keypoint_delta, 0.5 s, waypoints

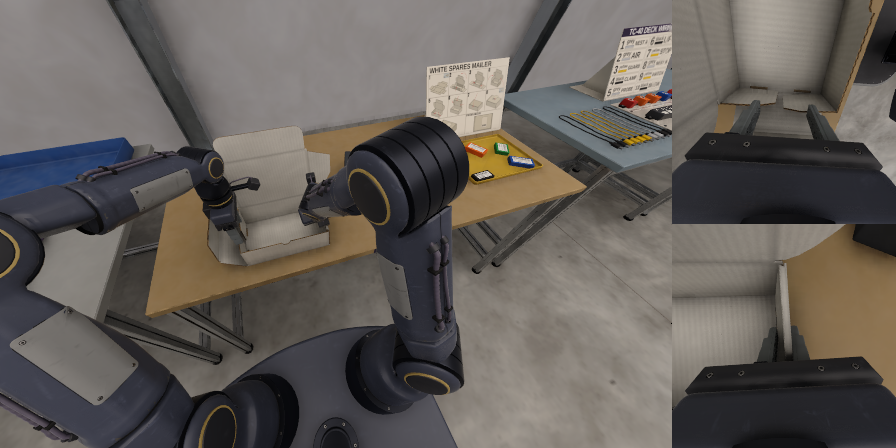R -49 568 473, -2 86 51, 94 -16 30, 18. L -280 513 380, 0 100 0, 29 0 -96, 67. Base. Head -18 52. Camera 598, 0 79 62, 100 0 0

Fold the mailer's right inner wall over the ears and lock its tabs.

R501520500509500504501500501 L500510499502500493499502502 B500500500
